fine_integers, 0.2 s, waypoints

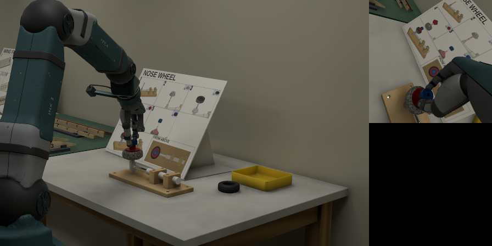R 521 331 956, 0 0 -100, 83 56 0, 12, tips 15 28 124, 16 64 125, 7 45 70. Base. Camera -364 -1057 1314, 60 78 -18, 80 -61 2
52118,33113,95584,-14750,-27718,-19,1160,1544,2793,12372,1572,6394,12524,702,4513,6987,0,0,0

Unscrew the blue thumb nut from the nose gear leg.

52142,33054,95527,-14620,-27780,-17,0,1169,4789,11925,1931,4428,11962,696,4517,6916,2,0,7
